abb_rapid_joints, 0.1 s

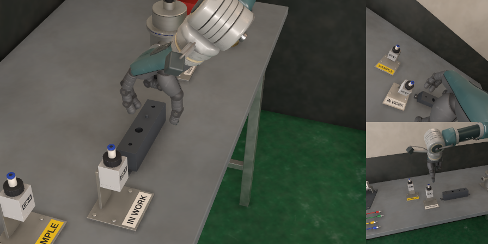R joints 109 19 -100 100 -109 89 -80, 563 28 240, 0 1 -100, 94 -34 0, 61, tips 14 9 124, 24 85 125, 6 85 126, -10 41 66, -21 39 60. Torso joints 702. Base. Camera 414 776 836, 10 -77 -63, -99 -14 1
MoveAbsJ [109.3,19.1,-100.4,99.7,-109.3,89.1,-79.6], vmax, fine, tool0;
g_MoveTo 60.8;
Set_thumb [14.4,9.0,123.9];
Set_index [24.1,84.8,125.0];
Set_middle [6.3,84.7,125.5];
Set_ring [-10.0,40.6,65.6];
Set_little [-21.5,38.6,59.6];
Set_torso [701.9];
Set_base [0.0,0.0,0.0];

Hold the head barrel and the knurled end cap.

Stop;
